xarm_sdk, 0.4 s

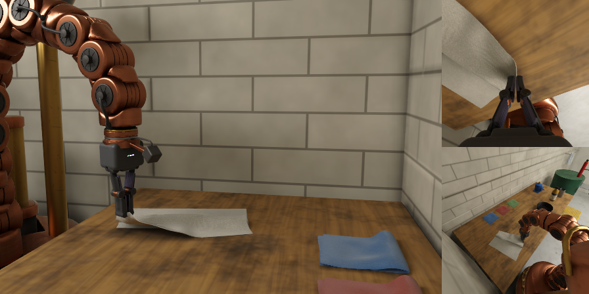R 345 237 56, -1 0 -100, 32 -95 -1, 2. Camera 1121 -24 297, -84 52 -15, 53 85 0
arm.set_servo_cartesian([345.1, 236.6, 56.0, -179.6, 0.3, 18.7])
arm.set_gripper_position(19)

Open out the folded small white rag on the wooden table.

arm.set_servo_cartesian([411.5, 174.5, 23.4, -179.8, 0.1, 5.1])
arm.set_gripper_position(1)
